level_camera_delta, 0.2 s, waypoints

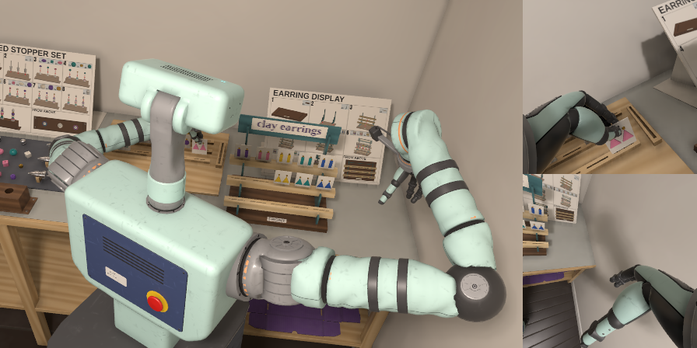R 368 667 733, -23 96 -13, 83 27 50, 81, tips 13 -10 103, 18 89 104, 3 90 105. L -95 966 1266, 44 89 11, -1 12 -99, 0, tips 12 -33 104, 18 -43 105, 4 -43 105. Base. Camera 1089, 7 65 76, 99 -11 0

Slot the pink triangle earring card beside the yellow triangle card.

R500500499500500500500 L506485452507501497500t501490496i499506497m500504499 B500500500
